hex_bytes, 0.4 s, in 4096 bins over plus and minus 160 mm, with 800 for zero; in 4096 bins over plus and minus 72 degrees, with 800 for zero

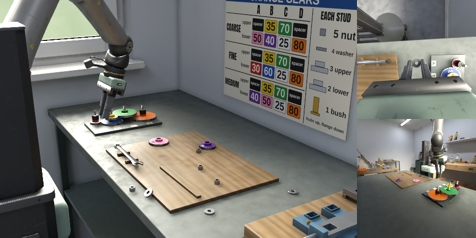R -242 410 1296, -27 95 -17, -51 1 86, 22. Base. Camera 506, 0 32 95, 100 1 0

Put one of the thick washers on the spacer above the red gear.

73FC917D38088A37F2FFF800800800
